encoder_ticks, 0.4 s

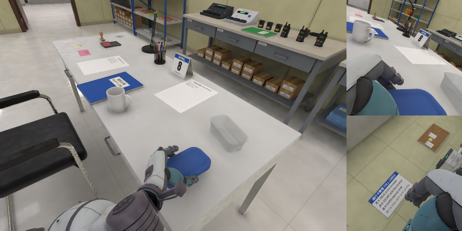R joints 68 16 -18 137 -19 -67 110, 744 -133 1160, 84 52 12, 49 -84 25, 119, tips 21 -14 152, 30 130 154, 6 130 155. L joints 47 24 -19 135 -28 -100 109, 690 277 815, 79 -5 -61, -13 -99 -9, 94, tips 28 -11 154, 30 -130 154, 4 -121 155. Torso joints 272. Camera 449 34 1294, 48 61 -63, 81 -59 4
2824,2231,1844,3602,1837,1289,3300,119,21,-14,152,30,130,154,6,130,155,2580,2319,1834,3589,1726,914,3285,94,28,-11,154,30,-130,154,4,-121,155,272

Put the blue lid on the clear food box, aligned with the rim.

2824,2231,1843,3602,1837,1288,3300,119,21,-14,152,30,130,154,6,130,155,2583,2404,1936,3579,1989,1070,3219,79,25,-31,153,30,-130,154,6,-102,155,272
